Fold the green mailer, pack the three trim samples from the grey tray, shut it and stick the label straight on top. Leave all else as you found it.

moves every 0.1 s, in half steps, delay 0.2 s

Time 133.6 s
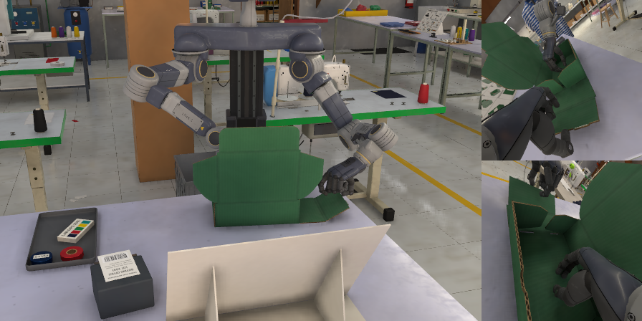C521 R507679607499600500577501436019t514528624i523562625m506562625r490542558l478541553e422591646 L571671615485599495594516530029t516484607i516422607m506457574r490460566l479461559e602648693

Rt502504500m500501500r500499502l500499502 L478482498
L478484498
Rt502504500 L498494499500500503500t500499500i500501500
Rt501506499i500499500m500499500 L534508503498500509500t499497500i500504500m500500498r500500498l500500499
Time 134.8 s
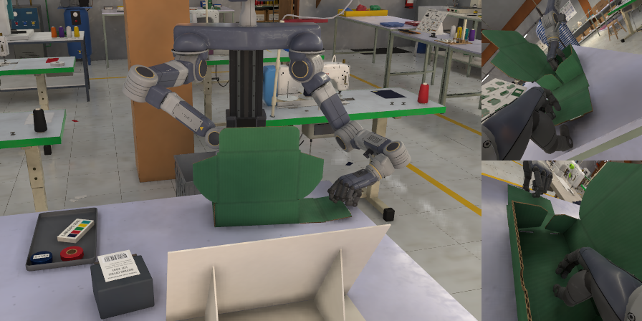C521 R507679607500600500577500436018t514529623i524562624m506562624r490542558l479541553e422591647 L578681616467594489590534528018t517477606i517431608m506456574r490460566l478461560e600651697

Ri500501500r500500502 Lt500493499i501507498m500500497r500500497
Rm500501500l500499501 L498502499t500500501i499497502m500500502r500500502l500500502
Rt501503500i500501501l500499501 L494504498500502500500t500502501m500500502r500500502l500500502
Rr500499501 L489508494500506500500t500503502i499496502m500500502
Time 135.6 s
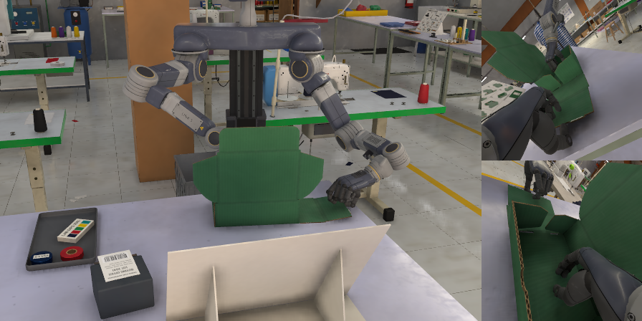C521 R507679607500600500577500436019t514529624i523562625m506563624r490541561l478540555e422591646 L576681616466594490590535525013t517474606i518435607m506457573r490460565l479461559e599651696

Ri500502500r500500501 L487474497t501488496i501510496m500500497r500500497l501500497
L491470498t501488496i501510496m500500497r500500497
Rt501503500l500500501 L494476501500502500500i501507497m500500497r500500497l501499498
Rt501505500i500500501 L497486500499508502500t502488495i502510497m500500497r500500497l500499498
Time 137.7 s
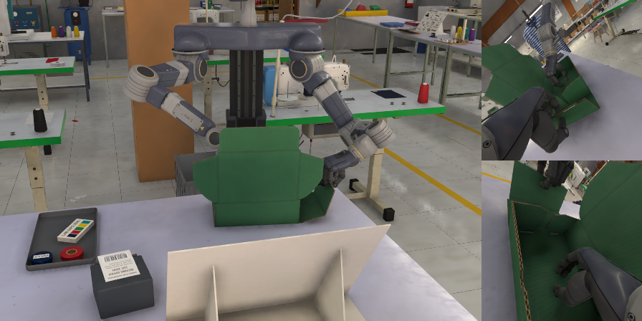C521 R507679607499600500577501436019t514528624i524562624m506562624r490541560l478540555e422591646 L559662615482598497597518518000t517463606i519448607m507454562r490457556l478458551e602645688

Rl500500499 L430474494502500486500
Rl501500499 L435474493
L440478494e492488472
L440480494502500501500i503513489
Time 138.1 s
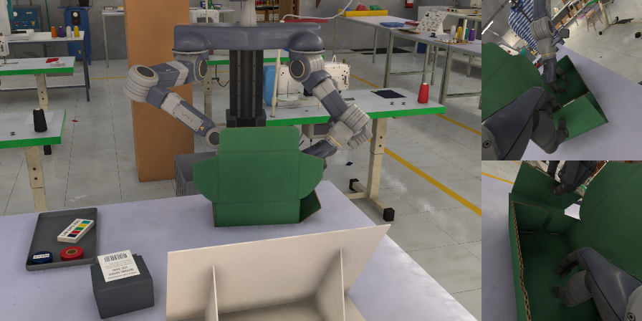C521 R507679607500600500577500436019t514528624i524562624m506562624r490542559l478541553e422591646 L548657614492600498598509518000t517463606i519447609m507454562r490457556l478458551e600642680

Rt501506500m500501500 L437486494
L435496493
Ri500500501r500500501 L438506493
Rt501504499l500500501 L444516495t504483491i503515487
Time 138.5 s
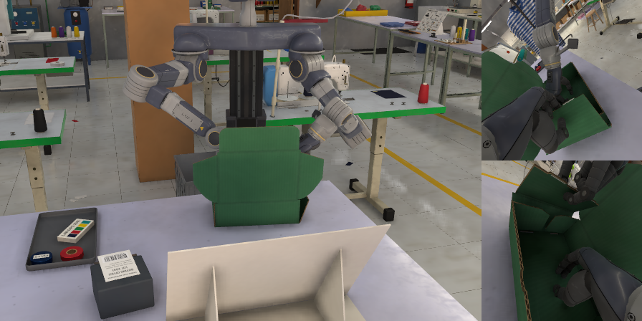C521 R507679607500600500577500436018t514529624i524562624m506562624r490542559l479541553e422591647 L535653612492600498598508518000t517463605i519446609m507454563r490457556l478458551e597639674

Rt501499501i500503501m500503501r500499503l500499503 L478512498t502492496i502509494m500501500
Ri500505501 L529490503t500501502i500501499m500499500
Rt502500501i501506501 L573480506t499505504i499499499
Rt502501501i501506501r500500502l500500502 L600492511t499507504i498498499e540498533
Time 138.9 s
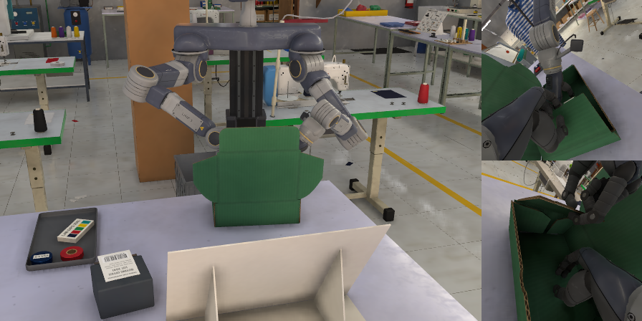C521 R507679607500600500577500436020t514528624i523562625m506564625r490541561l479540556e422591647 L534653612492600498598509518000t517460602i520444610m507454563r490457556l478458551e595640673

Ri501506501 L604508509t500504502i500500499e538500539
Rr500500502l500500502 L596524507t500503501i499498499m500500501e528506539
R494528501500500500500r500500502l500500502 L570518503t500506501i499492499m500501504r500502502l500501502
R494528501i500504501r500500502 L537492502t500506501i499493499m500503507r500501504
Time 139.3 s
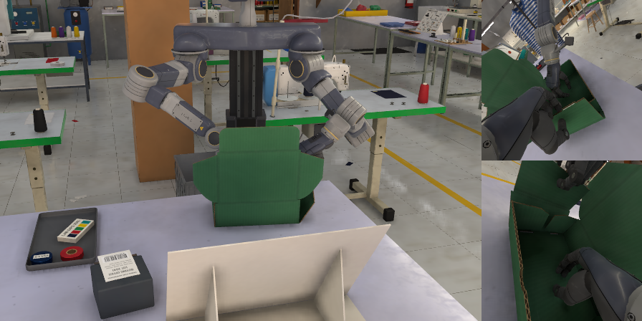C521 R507679607500600500577500436021t514529624i524565625m506565625r490541563l478540558e421591647 L553654614491600498598509518002t517466605i519443609m507453563r490457556l478458551e603640681

Rt502500501 L516470500t500507501i499493500m500502507r500501503l501502505
Rr500499501l501499501 L508464499t500502501i499497500m500501506r500501506l500501504
Rm500501501 L506474499t501500500m500500504l501501505
L501488498m500500503r500501505l501501504
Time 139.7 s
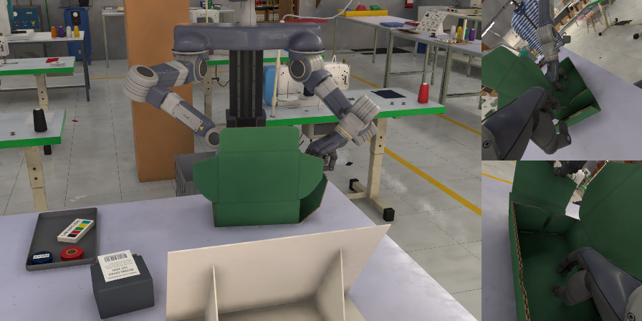C521 R507679607500600500577500437022t514529624i524565625m506565625r490540566l479539560e422590646 L559649615491600498598509518012t517473607i517434608m507456572r490459562l478460556e605638681

Lr500500502
Lr500500502
Rt503501501 L501502498
Ri501503501 Lt500501501i500499501m500500501
Lt501506508i499491510m499501511
Ri501502501m500502501 Lt501519517i502476517m498486535
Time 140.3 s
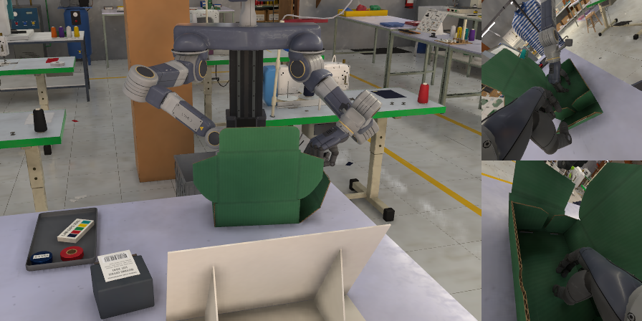C521 R507679607500600500577500437022t515529625i524566625m506564625r490540566l479539560e422590646 L559648615491600498598509518012t517472606i517434608m507456574r490460566l479461559e605637680

Rm500502500 Lt498532516i502467513m499463547
Ri500501500 Lt499529509i504475505m501442536
Rt502501500 Lt497521500i505489500m502458515
Rm500499500 Li505495499m501475501
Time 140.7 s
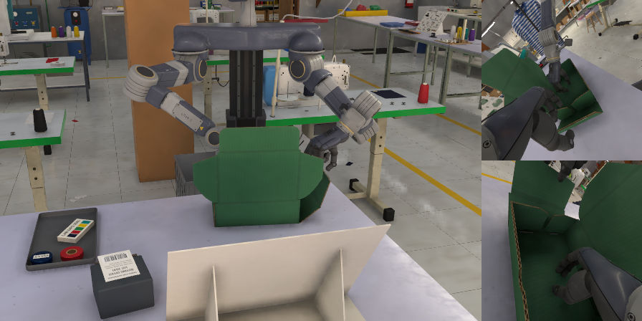C521 R507678607500600500577500436022t515528625i524566626m506566626r490540566l479539560e422590646 L559648615491600498598509518065t517498625i519403626m505432619r490460566l479461559e605637680

Li503497499m500489499
hold
Rm500499500
Rt502502500 L503500500t500498501i500501500m500502500
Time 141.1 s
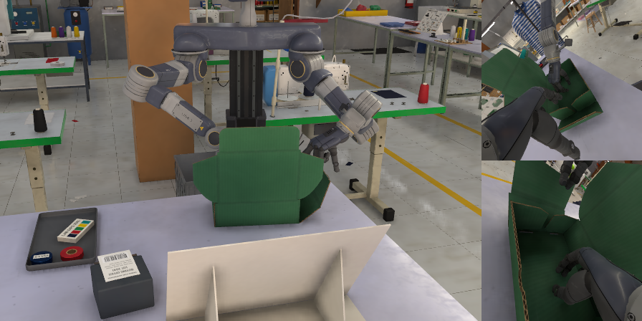C521 R507679607500600500577501437023t515528625i524566625m506566625r490540566l479539560e422590646 L559648615491600498598509518096t515512623i524396625m506395625r490460566l479461559e605637680

Ri500501501 L524498502495498506500
Ri500500501m500499500 L551496504490494512500t500496501i500502500m500503500
L566496505488494514500t500494501i500498499m500501500
Ri500501500 L567496507488494514500t500489503i500499500m500503501r500500498l500500499
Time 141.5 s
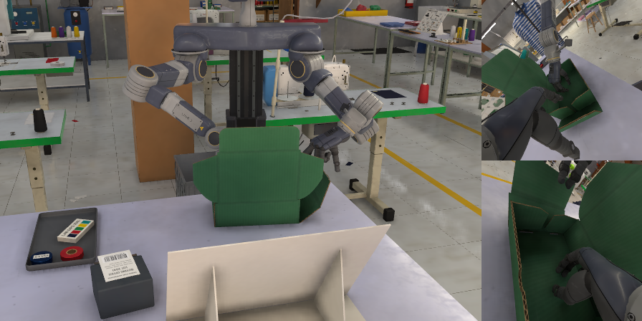C521 R507679607500600500577500437022t515528625i524565626m506565625r490540566l479539560e422590646 L564648615487599494597514519095t515510624i523402627m506397625r490459566l479461559e606639684

Ri500501500 L563498506488494514500t500497500i501498498m500505500r500501500l500500501
Rt503503499 L557502506488494514500t500498500r500500501e509510533
Rm500501500 L534524503493496515500t500500499i500501499m500504500r500500501l500500501
Rt503503499 L507548501496498515500i499500500m500501500
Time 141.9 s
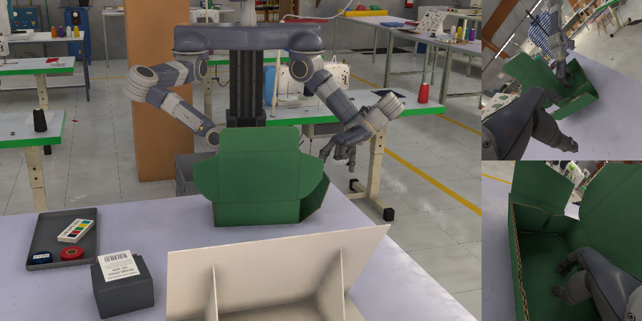C521 R507679607500600500577500436022t515528625i524565626m506564625r490540566l479539560e422591647 L576647616478596486594525522086t515502625i524402626m506401626r490460565l479461560e608642692

Rt503504500 L490558497497500513500t500489501i499506501m500507500r500500498l500500498
Rt503505500 L483554496498500512500t500497500i500505500m500505500r499500500l501500500
L460526495497500510500t500498500m500505500r500500501
Rt503505500 L435492493498500509500t500500499i501503500m500505500r500500501
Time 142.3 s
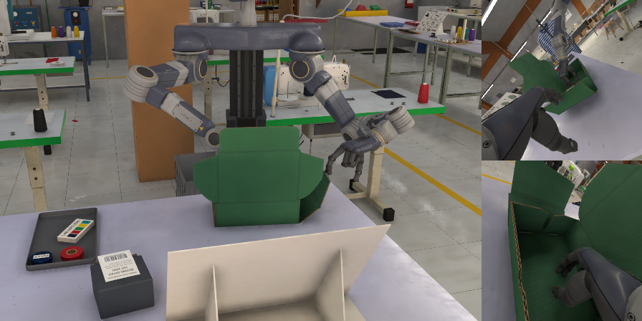C521 R507679607501600500577499437023t515527624i524565625m506565625r490540566l479539560e421591647 L578657616468593482591536522076t515497625i523405626m506406625r490460565l478461559e603648696

L421476492498500509500i500504500
Rt503506500 L417478491498500509500t500498500i500504500m500505500e481512495
L414488491499500507500t500496500i500503500e481510495
L414498491498500506500i500504500m500505500e475512495
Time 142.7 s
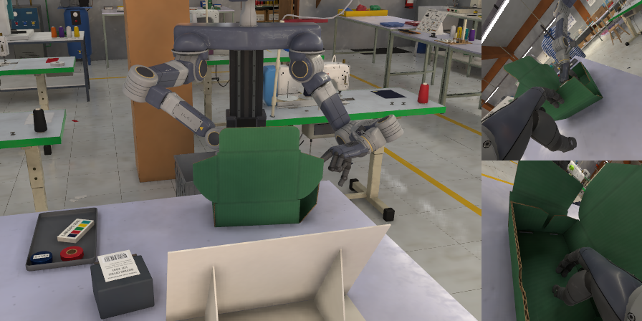C521 R507679607500600500577500437023t515528624i524565626m506565625r490540566l479539560e421591647 L561655614461590480588543521069t515496625i523411626m506413625r490460566l479461560e598651695

L414512491499500504500t500497500i500504500
L420524490500500503500t500497500i500504500m500504500
Ri500499500 L438528490502506494500t500496500i500504500
L455528491506512484500
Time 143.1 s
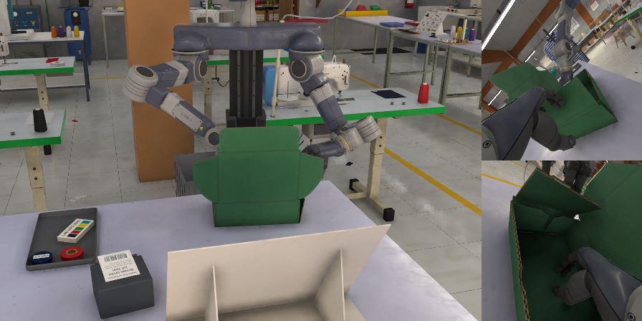C521 R507679607500600500577500437022t515528625i524566626m506565625r490540566l479539560e421591647 L542656613458588480586546521060t515492625i523417626m506418625r490460566l479461560e592654694

L472526493509516476500t500500499
Rt503506499i500499499 L484528494512516473500t500494499i500503499m500504499r500500499l500500499
L493526496510510472500t500486498i500508499m500509498r500500497l500500497
Ri500498499 L496524502507504470500t501481498i500510499m500511498
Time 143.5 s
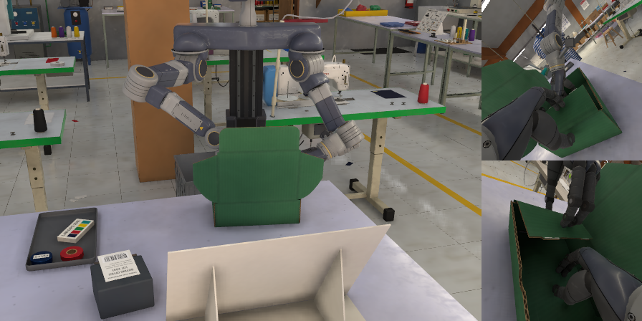C521 R507679607500600500577500436022t515528625i524566626m506565625r490540566l479539560e422591647 L536662611470595489594531514053t515488624i523420625m506420625r490460566l479461560e593650685

L500520503503500468500t502475495i499512498m500513497r500500497l501500497
Ri500500501m500499500 L497520503504500467500t502476495i499510498m500511497r500500497l501499497e509478476
L494518501504500470500t503477495i500510498m500511498r500500497
L492516501505500473500t503483497i500507500m500508500r500500497l500500498
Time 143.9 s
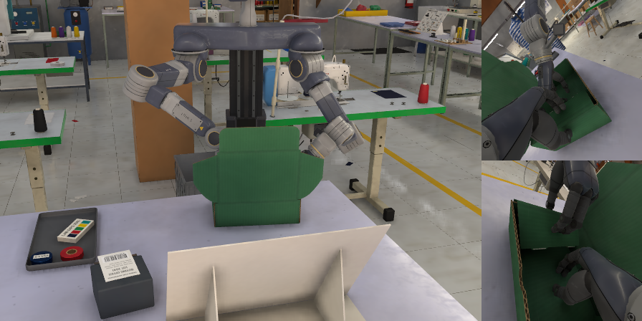C521 R507679607499600500577501437021t515529624i524564625m506565625r490540566l479539560e422590646 L537666612490599493599511513032t514477623i523430624m506430623r490460562l479461556e595645680

L490516500505500473500t503488498i500503500m500504500r500499497l500500498
Ri500502500 L490516502503500474500t502493499i500499501m500501500r500500498
L492516501504502477500t501497499i500498500m500498500r500500501l501500500
L494516501504502483500t500498499i500500499m500499500l500500501
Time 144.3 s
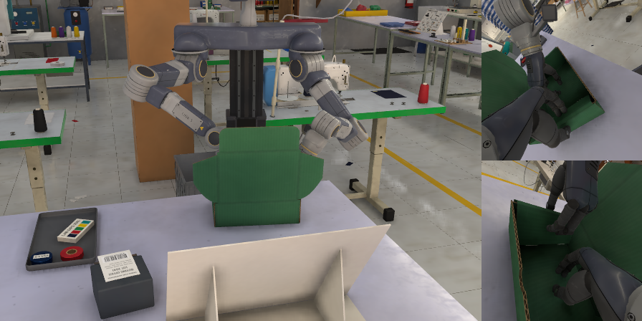C521 R507679607500600500577500437021t515529624i524564625m506565625r490540566l479539560e422590646 L537668612512599496598488513023t514474623i523437623m506436623r490460559l479460553e595640674

L497516500504500483500m500501500
Rt503505500 L500514500503500484500t501501501i501495502m500496502r500500506l500501506
L500508500500500490500t502496500i501496502m500498502l500501505
Ri500502501 Lt502491500i500500501m500501501r500499501l500500501
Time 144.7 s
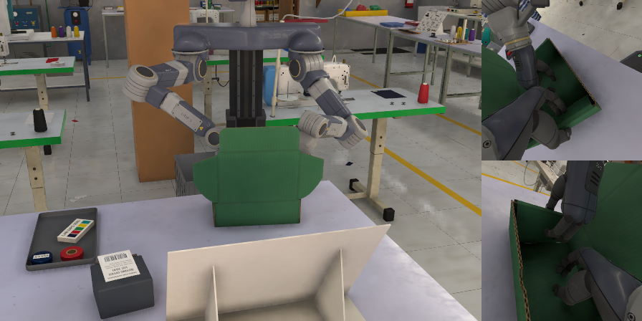C521 R507679607500600500577500437021t515529624i524565625m506565625r490540566l479539560e422590646 L537670612527596498596474512027t514477623i523436623m506434623r490460560l479460554e593637669

Rt503504500 Lt501492499r500500497l501499497
Ri500501501 Li500503499
Lt501496499i500501500m500502499r500500497l501499498
Lt501498500i500499500m500501499l500499498
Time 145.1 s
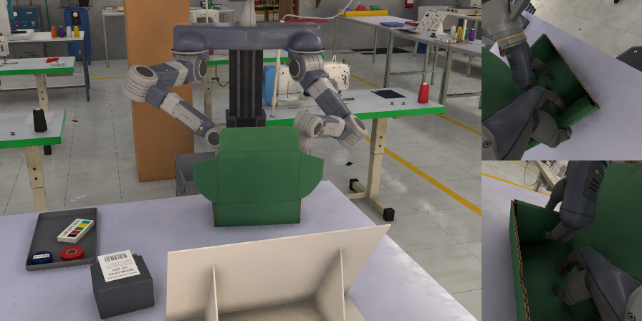C521 R507679607500600500577500437020t515529624i524564625m506565625r490540566l479539560e422590646 L537671612530595498595471512029t514476624i523433625m506432625r491460562l479460556e593637669

L498506499491506495500t501499500r499499499
Ri500503500 L500508500482512493500r499499501l500500501
L501506498485508496500
L501504498t500495499i500502500
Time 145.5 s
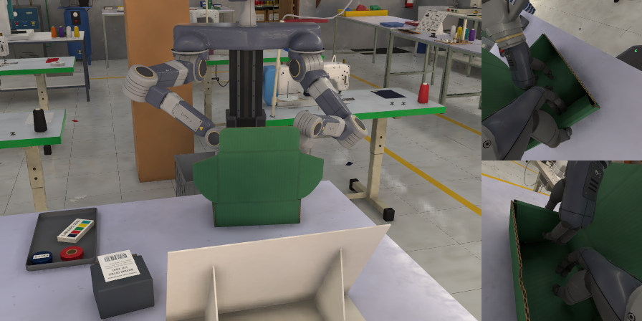C521 R507679607500600500577500437020t515529625i524564625m506565625r490540566l479539560e422590647 L537671612531595493595470511031t515478624i523432625m506432624r490459560l479459554e594638670

Rt503503500i500502501 L501504498498500499500t500494499m500501500r500500499
Lm500502500l500500499
Lm500501501r500499498l500500498
R501502498500500500500t503503500 L501500498
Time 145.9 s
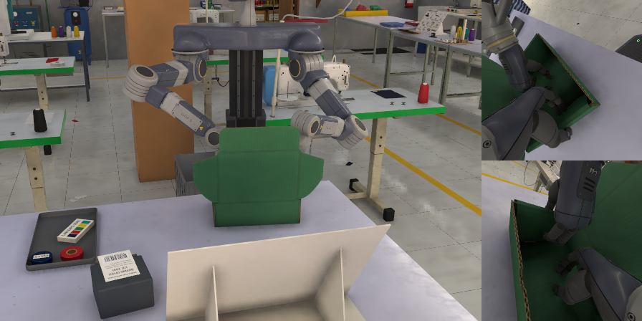C521 R507679607500600500577500437020t515529624i523565625m506565625r490540566l479539560e422590646 L537671612532594488594469510030t515477624i523432625m506433624r490459561l479460555e594638671

Ri501502501 Li500502500
R501502498t500499500
Rt498497500 L500500503
Lt499495500i499503499m500502499r500500499
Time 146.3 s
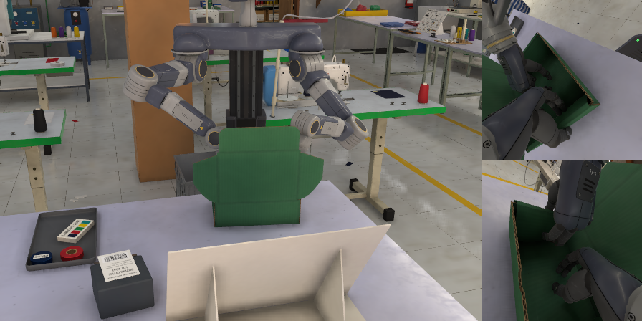C521 R507679607500600501577501437018t518532624i524564626m506565625r490540566l479539560e421590647 L537672612532594488595469510029t515476624i524433625m506433625r490458559l478460554e594639671

Rt498498500i500503500 L500502503496502499500t500497500i500501500m500501499
L499506504487508494500t500498500r500500501l501500501
L499510504479512491500t500499500m500499500r500501502l501500502
L501512506474514491500t501499500i500499500r500501503
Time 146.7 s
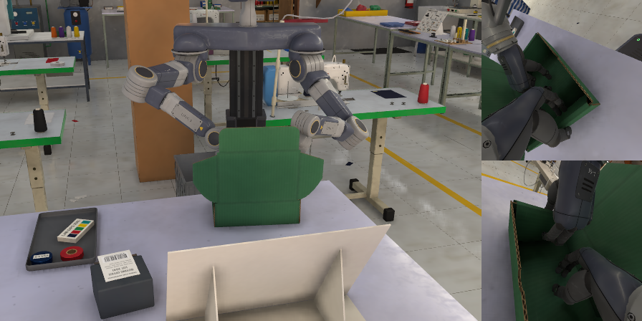C521 R507679607500600500577500437021t515529624i524565625m506565625r490540566l479539560e421591647 L537672612533593483594468509028t514476624i524433625m506433624r490458559l478460554e595639672

L501514506472512493500i500499500r500500501
L501514506472512493500t500499500i500501500m500501500r500499499l500500499
L502514504475510492500t501499500i500499500m500504501r500501505l500501504
Ri501500500 L503510503t501499500
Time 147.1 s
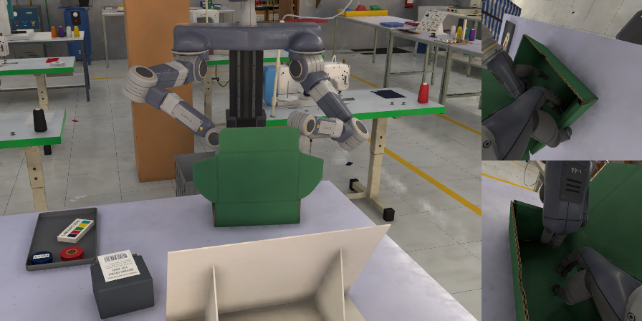C521 R507679607500600500577500437021t515529624i524566625m506565625r490540566l479539560e421590647 L537673612535585462593465507032t514478624i524430625m506433625r490458561l479460555e596643679

L504506501495502496500t501498500i500501500m501500500
L507506501t502485498i499507499m500505498r500500499l501500500
L509506502t503474493i499513497m500511495r500500497l500500497
Rt499499500i499500500 L509506502t503469489i498517495m499515493l501500497
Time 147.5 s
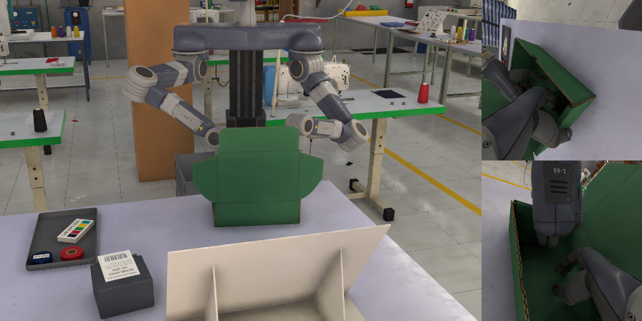C521 R507679607500600500577500437021t515529624i524566625m506565625r490540566l479539560e421591647 L537674612535582455593464507033t514479624i524429625m506433625r490460566l479461559e597645682

Ri499499500 L509506502t503473491i498518495m499516493r500500497
L507506501i498517496m499515494r500500497l501499498
Rt500499500 L503504503t503477492l500500498
Lt503478492i499511497m500511496r500500497l500500498
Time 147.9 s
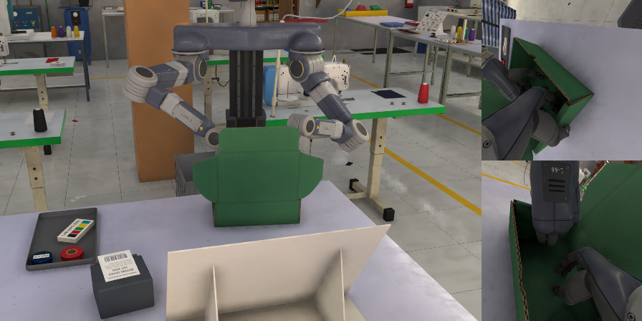C521 R507679607500600500577500437022t514528624i524565625m506565625r490540566l479539560e421591647 L539674612535582456593464507016t514468622i523436624m505439623r490460562l479461556e598645683

Lt503478492i499510497m500510497l500500498
Li500509497m500509497r500499497l500499498
Rt501501500 Lt502478491i499509497m500510496l500499498
Lt502476491i499510497m500511496
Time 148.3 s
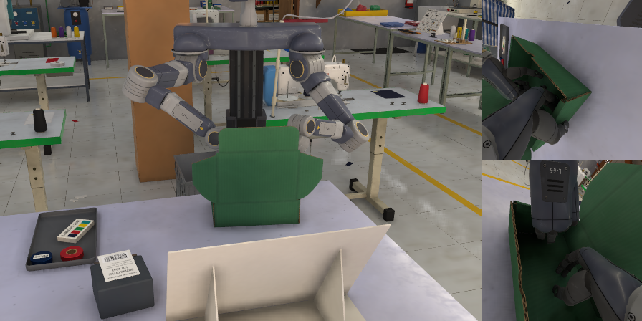C521 R507679607500600500577500437022t514528624i523564625m506565625r490540566l479539560e421590647 L539674612536582456593463507006t515464622i522442623m505444622r490460559l479460553e598645683

Lr500499499l500499499
R500504503t502498500i501504500m500503500 Lt501484494i499507498m500507497
R500512503i501505500 L499502502t500496499i500501499m500501499r500500501l500500501
R500518503t502497500 L499500502t500501499i500499499m500499499r500501501l500501501
